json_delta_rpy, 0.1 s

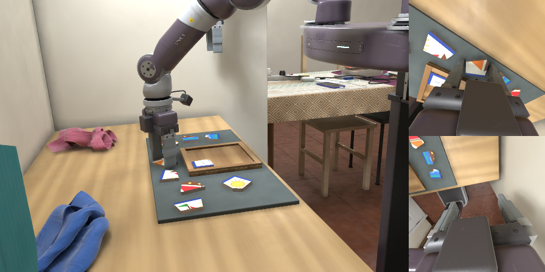R 322 -434 258, 0 0 -100, 0 -100 0, 94. L 537 -71 26, 0 0 -100, 39 -92 0, 59. Base. Camera 575 809 345, -15 -94 -29, -98 18 -5

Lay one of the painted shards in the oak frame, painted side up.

{"left": {"rotation": {"roll": 0.0, "pitch": 0.0, "yaw": -0.2}, "grip": 0.50}}
